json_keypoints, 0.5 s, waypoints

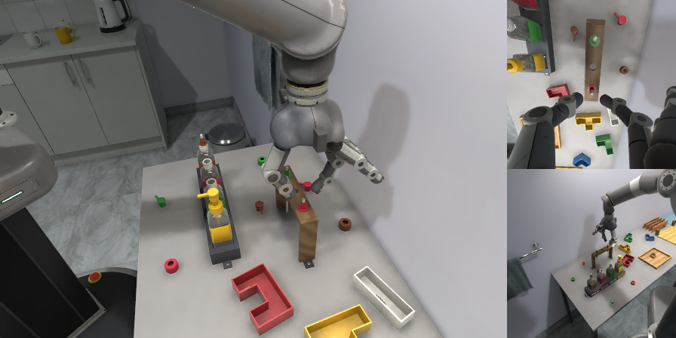R 545 438 182, 0 0 -100, 61 80 0, 29, tips 0 -27 176, 30 125 157, 0 25 178, -30 125 157. Base. Camera 770 63 578, -53 57 -63, 77 63 -7
{"arm": {"points": [544.5, 437.4, 301.8, 529.8, 418.2, 181.7, 559.5, 457.2, 181.9], "thumb": [0.0, -27.0, 175.9], "index": [30.3, 124.7, 156.9], "middle": [0.0, 25.3, 178.0], "ring": [-30.3, 124.8, 156.7]}, "base": [0.0, 0.0, 0.000]}

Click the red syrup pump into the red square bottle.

{"arm": {"points": [544.5, 438.8, 269.6, 535.3, 427.0, 149.6, 553.9, 451.4, 149.7], "thumb": [0.0, -17.5, 175.9], "index": [30.3, 125.1, 156.8], "middle": [0.0, 15.5, 178.0]}}
